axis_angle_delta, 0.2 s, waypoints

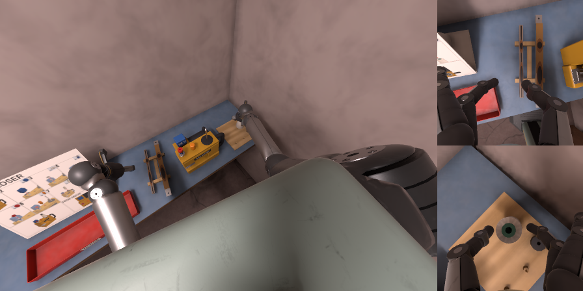R 667 -452 79, 43 -26 -86, -52 -85 0, 58, tips 0 -39 145, 23 103 129, 0 37 147, -23 102 129. L 526 266 203, 41 -4 -91, -10 -99 0, 40, tips 0 30 145, 23 -102 129, 0 -28 146, -23 -103 129. Base. Camera 117 -29 843, 48 -22 -85, -41 -91 0

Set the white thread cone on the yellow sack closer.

right position: 0.0 0.0 0.0; gripper: 5.9; thumb: 0.0 0.0 0.0; index: 0.0 0.0 0.0; middle: 0.0 0.0 0.0; ring: 0.0 0.0 0.0
left position: 0.0 0.0 -0.1; rotation: 0.77 -0.62 0.15 0.1; gripper: 4.1; thumb: 0.0 0.1 0.0; index: 0.0 -0.1 0.0; middle: 0.0 -0.1 0.0; ring: 0.0 0.1 0.1
